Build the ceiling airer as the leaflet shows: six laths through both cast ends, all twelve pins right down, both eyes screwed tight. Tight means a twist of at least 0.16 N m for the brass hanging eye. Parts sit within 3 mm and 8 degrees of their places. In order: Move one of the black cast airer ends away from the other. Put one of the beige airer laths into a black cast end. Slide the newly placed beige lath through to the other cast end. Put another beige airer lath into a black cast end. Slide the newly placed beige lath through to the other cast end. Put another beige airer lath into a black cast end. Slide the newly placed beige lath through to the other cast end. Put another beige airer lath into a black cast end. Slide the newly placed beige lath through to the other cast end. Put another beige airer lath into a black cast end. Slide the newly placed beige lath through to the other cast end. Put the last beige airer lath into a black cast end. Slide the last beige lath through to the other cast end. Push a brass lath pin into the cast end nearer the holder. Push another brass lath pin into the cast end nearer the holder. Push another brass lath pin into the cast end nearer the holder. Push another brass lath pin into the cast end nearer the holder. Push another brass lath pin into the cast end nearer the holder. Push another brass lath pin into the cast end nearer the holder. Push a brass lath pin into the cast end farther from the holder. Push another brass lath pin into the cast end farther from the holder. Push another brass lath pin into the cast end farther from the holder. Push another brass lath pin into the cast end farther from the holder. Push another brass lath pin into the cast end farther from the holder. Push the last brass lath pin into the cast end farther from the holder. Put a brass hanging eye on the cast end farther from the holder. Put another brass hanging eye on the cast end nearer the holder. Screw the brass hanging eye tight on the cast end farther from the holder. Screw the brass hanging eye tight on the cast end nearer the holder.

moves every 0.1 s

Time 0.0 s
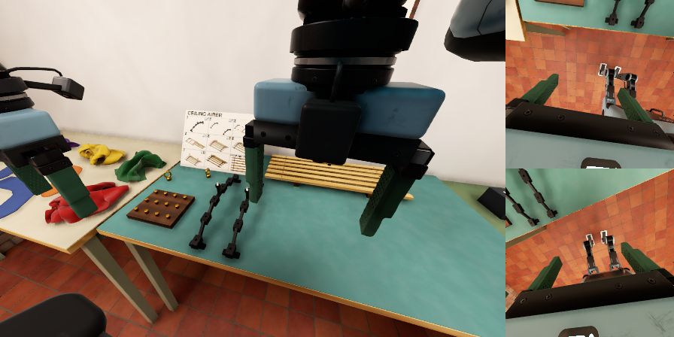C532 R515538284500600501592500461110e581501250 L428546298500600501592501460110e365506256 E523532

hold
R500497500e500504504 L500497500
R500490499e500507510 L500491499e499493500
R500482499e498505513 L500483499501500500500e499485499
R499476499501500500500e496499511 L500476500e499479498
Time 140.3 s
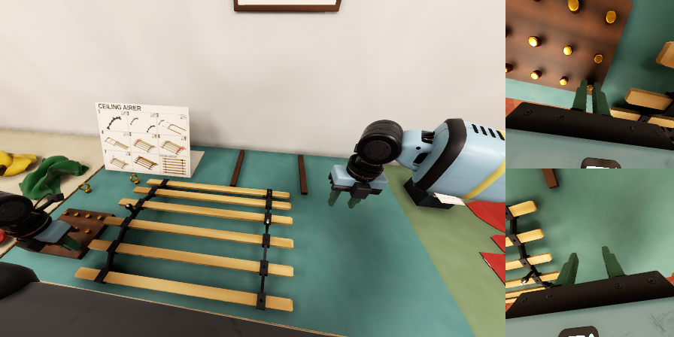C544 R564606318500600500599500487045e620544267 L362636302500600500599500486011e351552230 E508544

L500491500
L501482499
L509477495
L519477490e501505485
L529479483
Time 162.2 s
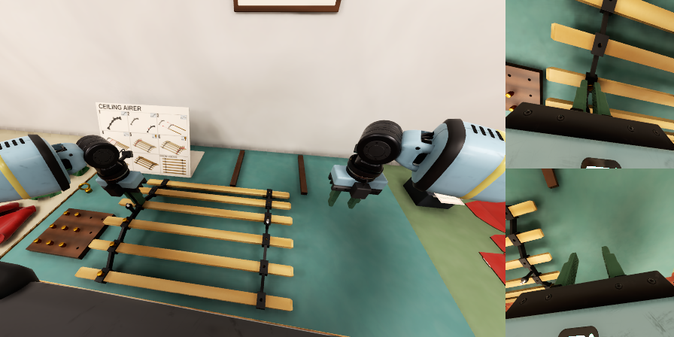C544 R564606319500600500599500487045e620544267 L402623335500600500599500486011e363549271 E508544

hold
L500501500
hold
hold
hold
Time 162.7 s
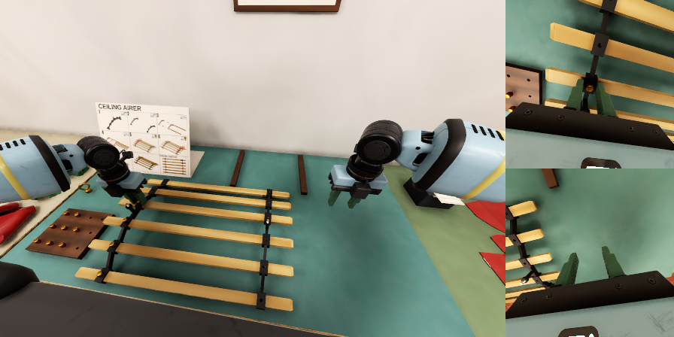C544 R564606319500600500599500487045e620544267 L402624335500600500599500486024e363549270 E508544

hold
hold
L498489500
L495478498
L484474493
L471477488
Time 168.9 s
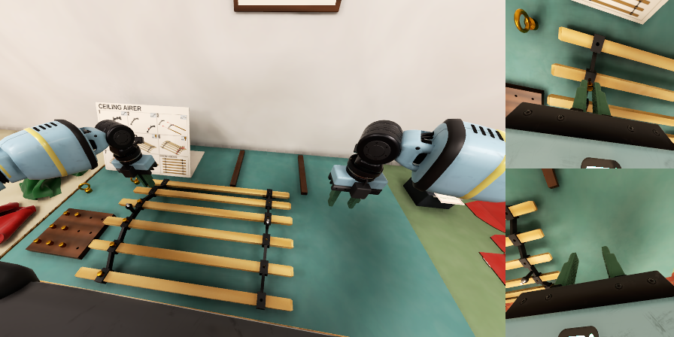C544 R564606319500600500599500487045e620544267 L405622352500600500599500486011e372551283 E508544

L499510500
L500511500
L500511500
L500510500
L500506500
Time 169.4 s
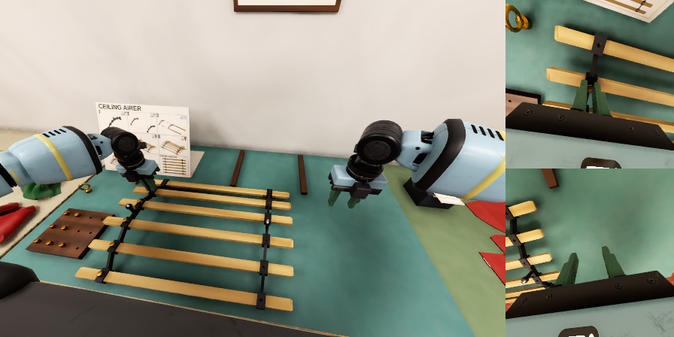C544 R564606319500600500599500487045e620544267 L405627352500600500599500486011e372553283 E508544

hold
hold
L499502500500500500513
L499501500
hold
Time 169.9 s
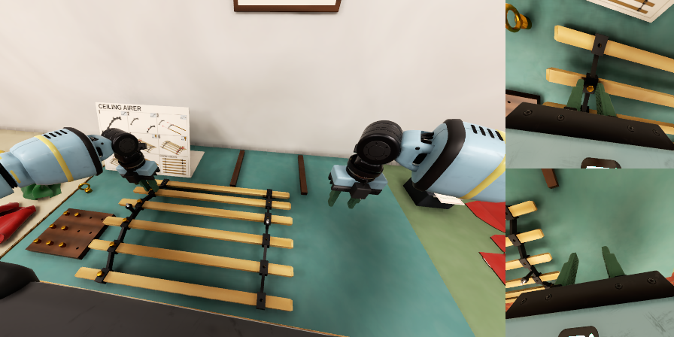C544 R564606319500600500599500487045e620544267 L404628352500600500599500486024e372553283 E508544

hold
hold
hold
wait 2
L498490498
L493482493
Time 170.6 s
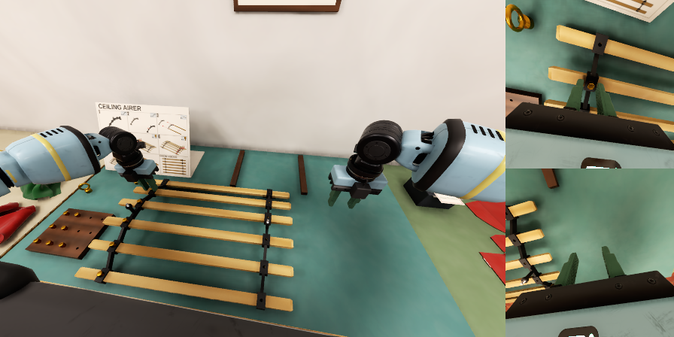C544 R564606318500600500599500487045e620544267 L404625351500600501599500486024e372553283 E508544

L481483483
L470490472
L463496466
L461500464
L461502464
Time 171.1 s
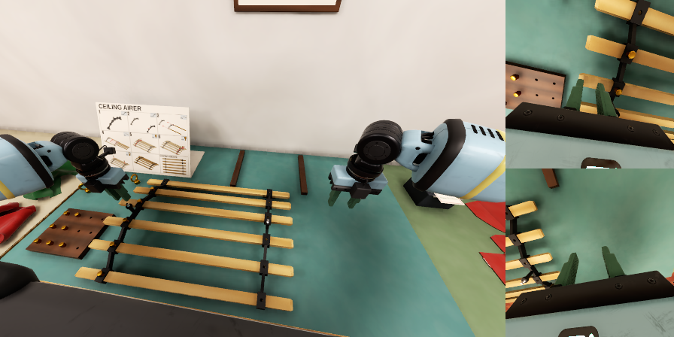C544 R564606319500600500599500487045e620544267 L386621335500600501599500486024e360550266 E508544

L462503465
L462505465
L461507465
L461509465
L462510465
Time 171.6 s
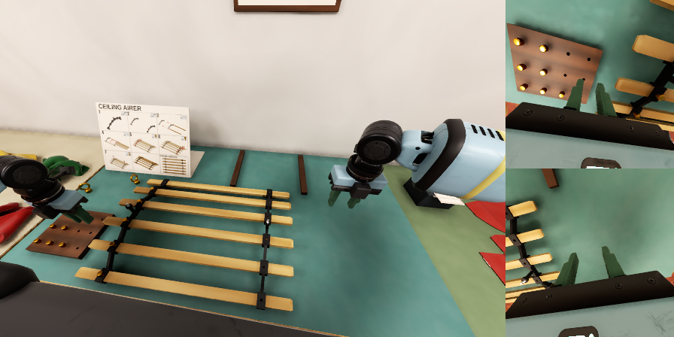C544 R564606319500600500599500487045e620544267 L365625316501600500599499486024e353548245 E508544

Re500499500 L464510467e495499467
L467511470
L475511478
L483511485500500501500
L492507493
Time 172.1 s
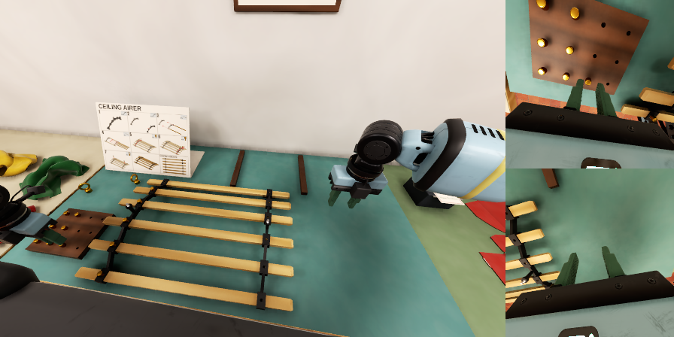C544 R564606319500600500599500487045e620544267 L351631304500600500599500486024e351547232 E508544

L498503498
hold
hold
L500506501
L500512501
L500514500
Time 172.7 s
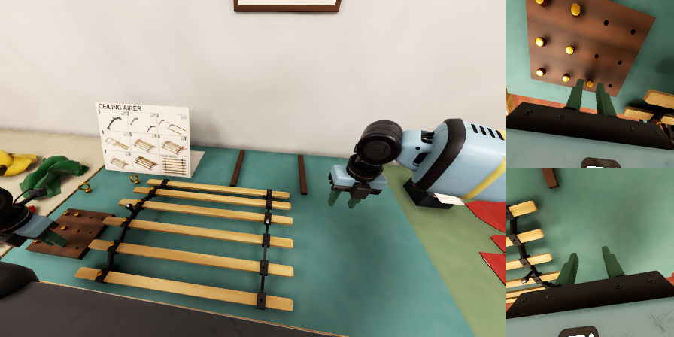C544 R564606319500600500599500487045e620544267 L351633304500600500599500486024e351547233 E508544

L500512500
L500507500
L500502500
hold
hold
L500500500500500500476
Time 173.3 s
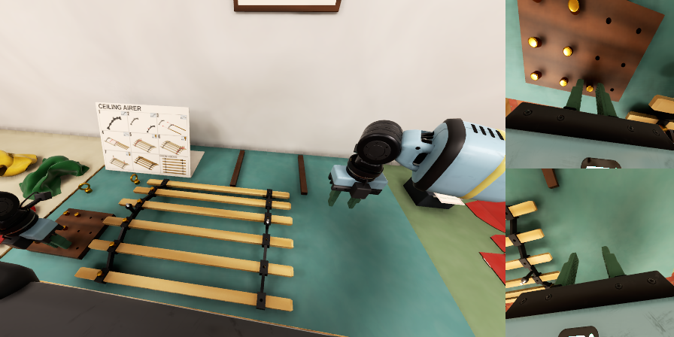C544 R564606319500600500599500487045e620544267 L351637304500600500599500486024e351548234 E508544

hold
hold
hold
hold
hold
L500490500
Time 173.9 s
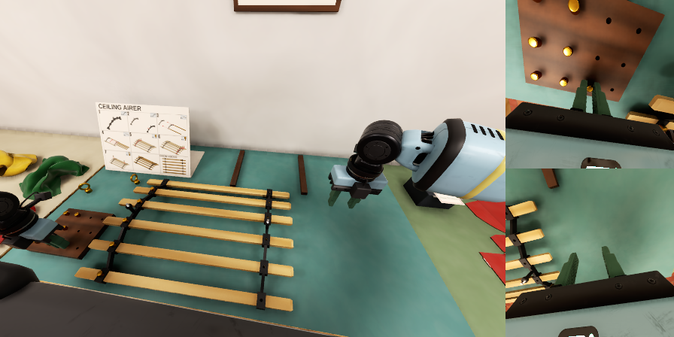C544 R564606318500600500599500487045e620544267 L351636304500600500599500486011e351548234 E508544

L502481502
L509479511
L518482521
L526483530
L531484536
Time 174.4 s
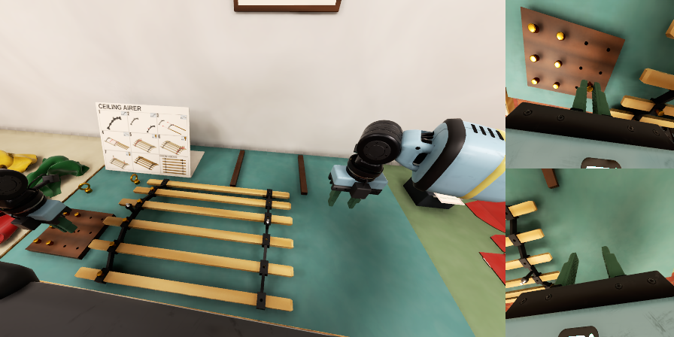C544 R564606319500600500599500487045e620544267 L360626314500600500599500486011e352548238 E508544

L533484539
L533484539
L533485538
L532487538
L533491540500500499500e516498541
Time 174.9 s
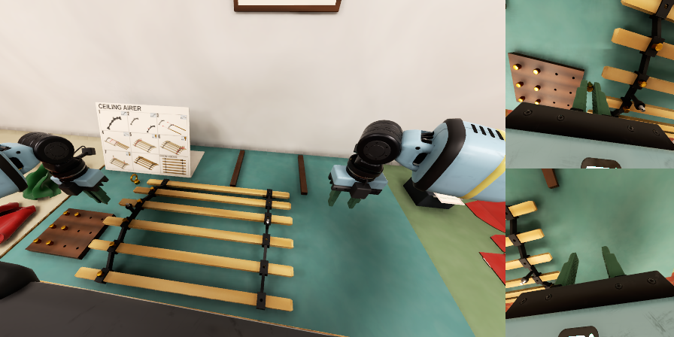C544 R564606319500600500599500487045e620544267 L378618335500600500599500486011e357549259 E508544

L533495539
L534496541
L534500540
L534504539
L533509538
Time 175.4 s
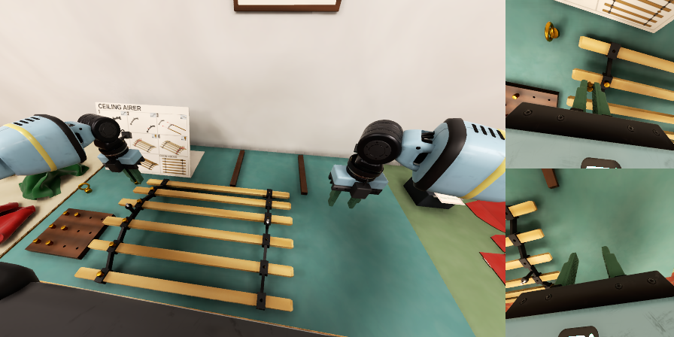C544 R564606318500600500599500487045e620544267 L396618356501600500599499487011e370550281 E508544

L529515535
L525520530
L518521521
L511518513e518506514
L504510506
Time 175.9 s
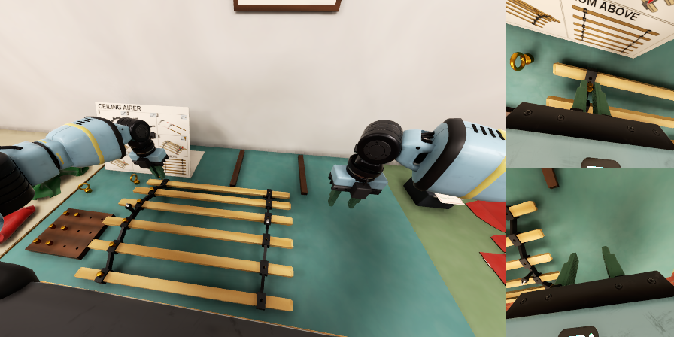C544 R564606319500600500599500487045e620544267 L407628368500600500599500486011e385555295 E508544

L501503502
hold
hold
L500504500
L501508500
L501511499
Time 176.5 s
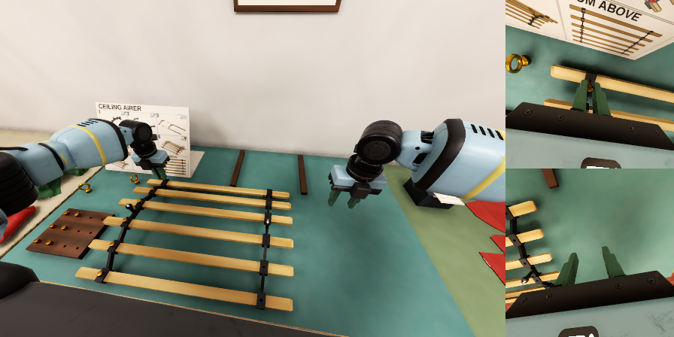C544 R564606319500600500599500487045e620544267 L407630368500600500599500486011e386556296 E508544

L500510500
L499511500
L500511500
hold
hold
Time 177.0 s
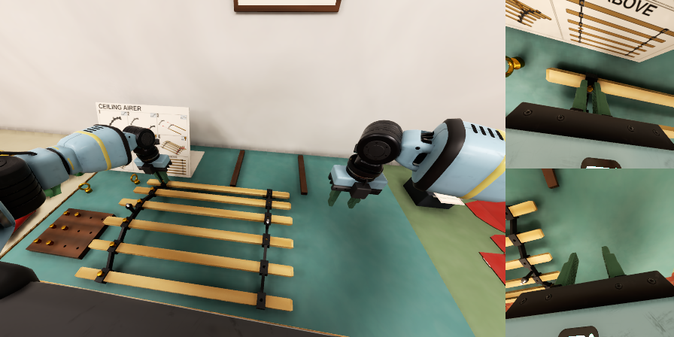C544 R564606319500600500599500487045e620544267 L407635368500600500599500486011e387558296 E508544

hold
L500501500499500500513
hold
L500500500500500500500
hold
hold
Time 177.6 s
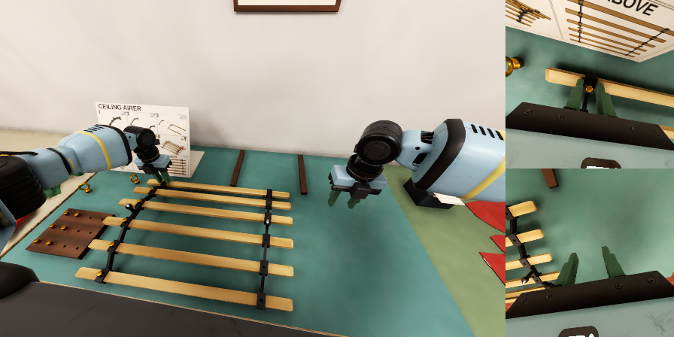C544 R564606319500600500599500487045e620544267 L407635368500600500599500486024e388558296 E508544

hold
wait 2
L498490498
L494479495
L484474485
L474477474
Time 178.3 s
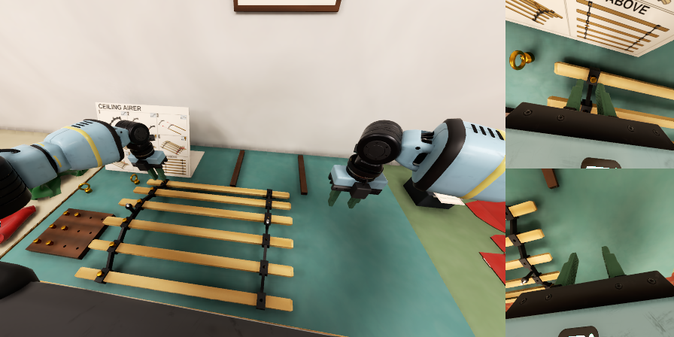C544 R564606319500600500599500487045e619544267 L404628365500600500599500486024e382555293 E508544

L467482468
L465488466e467489465
L463494465
L463499464
L462501464
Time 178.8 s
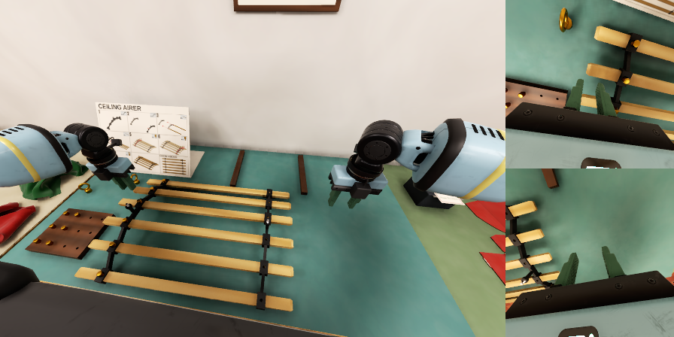C544 R564606318500600500599500487045e620544267 L384622347500600500599500486024e364550273 E508544

L462502464
L463504464
L462507464
L463507465500500500500
L462507464
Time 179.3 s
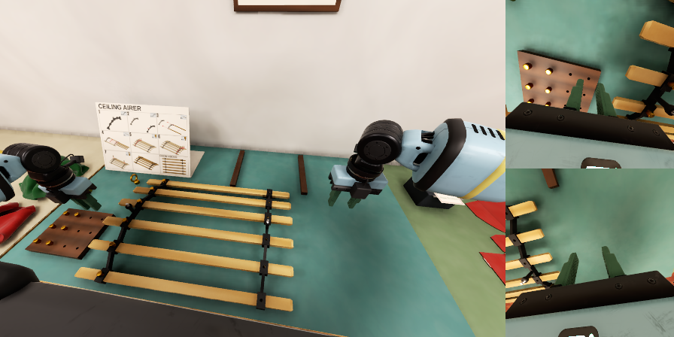C544 R564606318500600500599500487045e620544267 L364624328501600500599499486024e355549253 E508544

L463507464
L463508465
L465508467500500501500
L467507470
L475508477e498500483
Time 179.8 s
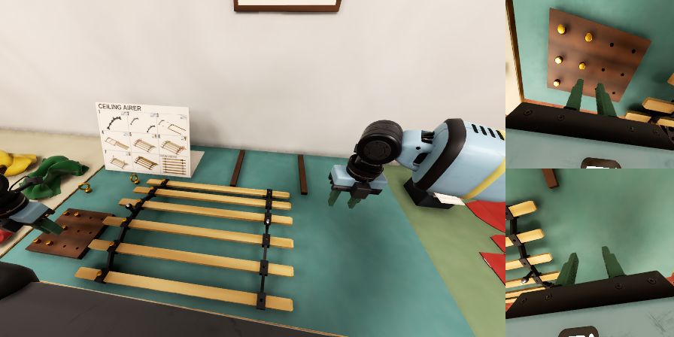C544 R564606318500600500599500487045e620544267 L344628310500600500599500486024e351547237 E508544

L484510484e498502489
L493507493
hold
R500502500
hold
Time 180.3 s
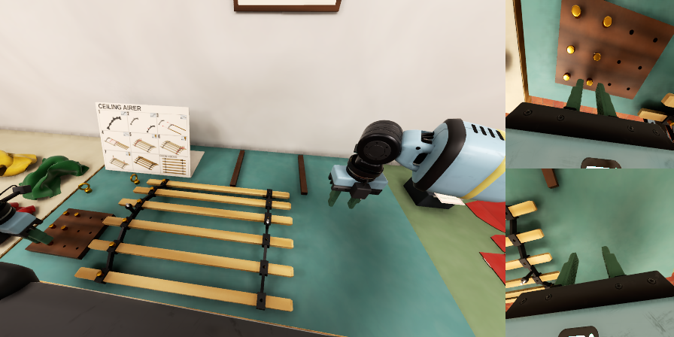C544 R564606318500600500599500487045e620544267 L340631305500600500599500486024e351547234 E508544

L500501500
L500506500
L500511500
L500512500
L500511500
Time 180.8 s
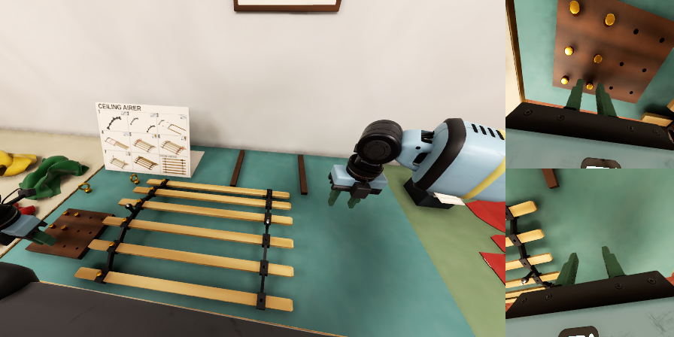C544 R564606319500600500599500487045e620544267 L340635305500600500599500486024e351548236 E508544

hold
L500502500
hold
hold
L500500500500500500476
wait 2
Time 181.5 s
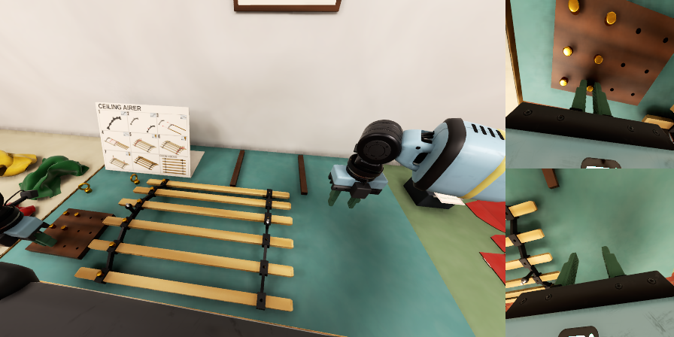C544 R564606319500600500599500487045e620544267 L340637305500600500599500486011e351548236 E508544

hold
hold
hold
L500490500
L502481500
L515479499
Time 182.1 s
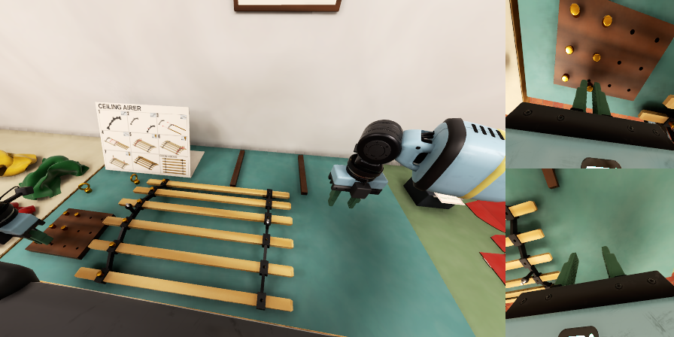C544 R564606319500600500599500487045e620544267 L341631305500600500599500486011e351547235 E508544

L531482499
L543484499
L549486498
L552487498e500501499
L552487498499500499500e500502503
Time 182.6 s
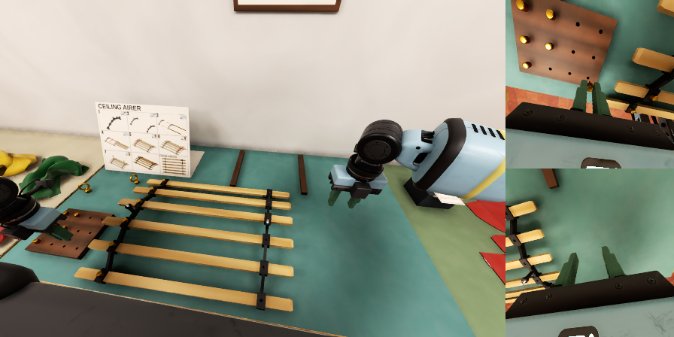C544 R564606318500600500599500487045e620544267 L366623304499600500599501486011e351546231 E508544

L552487498e500503507
L552488498
L553490498
L554491498
L553495499
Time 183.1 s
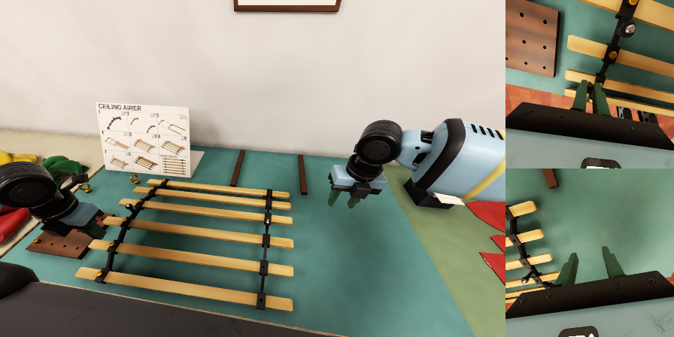C544 R564606319500600500599500487045e619544267 L394617303500600501599500487011e352547238 E508544

L553498499
L553499499499500500500
L554499498
L554500498
L554500497e520504547
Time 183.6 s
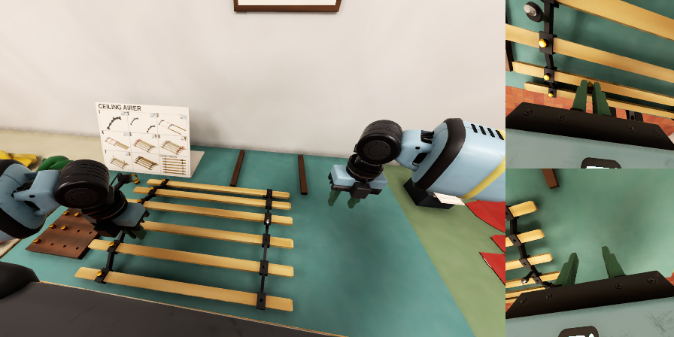C544 R564606319500600500599500487045e620544267 L423617302500600500599500487011e357550259 E508544

L554500496e523502548
L553501495e527504547
L552502492e532507546
L552501489e536507544
L551502486e540508542
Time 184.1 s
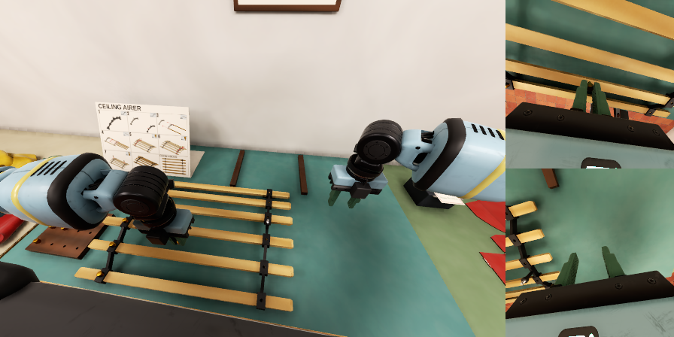C544 R564606319500600500599500487045e620544267 L452617297500600501599500487011e374553285 E508544

L550503483499500500500e544509539
L549504478e547510536
L547504476
L546506473
L545506473
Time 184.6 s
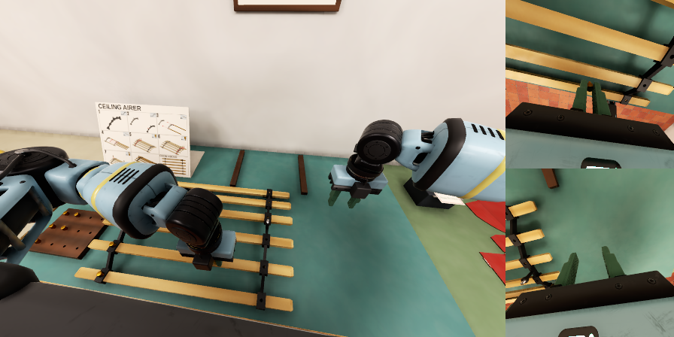C544 R564606319500600500599500487045e620544267 L478620284500600500599500487011e400559303 E508544

L545507473
L545508473
L543510474500501500500e557512508
L539510477
L529511482
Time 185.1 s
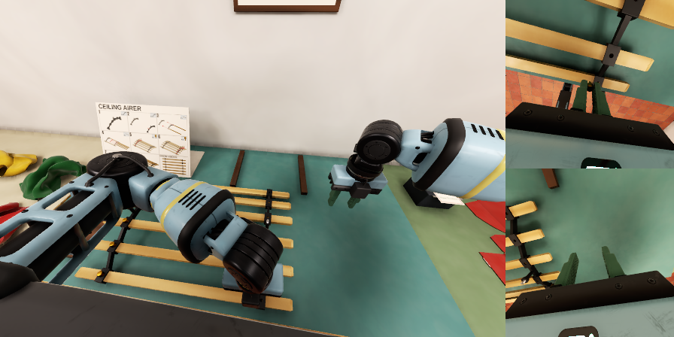C544 R564606319500600500599500487045e619544267 L501625270500600500599500486011e431567309 E508544

L518512488
L509508495
hold
hold
hold
L500506500
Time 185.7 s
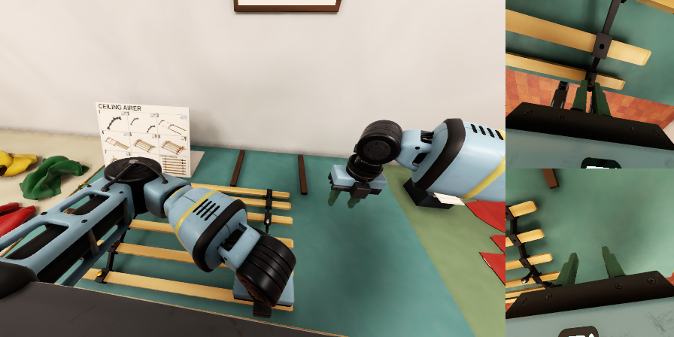C544 R564606319500600500599500487045e620544267 L504628268500600500599500486011e438570308 E508544

L501512500
L501515500
L501514500
L500509500
hold
